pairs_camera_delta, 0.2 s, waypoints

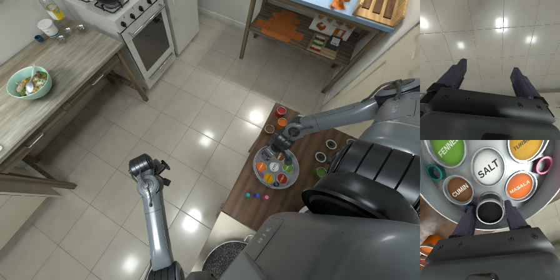R 321 77 912, 0 37 93, -82 54 -21, 61. L -240 166 785, 0 36 93, -69 67 -26, 94. Base. Camera 916, 0 -36 -93

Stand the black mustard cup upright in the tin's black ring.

R: position x=+0 y=-1 z=-4 grip=+7 | L: position x=+0 y=+0 z=+0 | base forward=+0 left=+0 turn_left=+0.0
